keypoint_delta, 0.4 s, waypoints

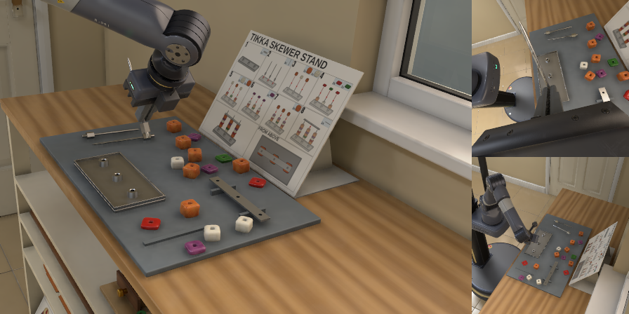R -150 381 1004, -37 78 51, 81 -1 59, 4. Base. Camera 585, 2 42 91, 100 -6 0

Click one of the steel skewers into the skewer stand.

R488643452462410556454410551 B500500500
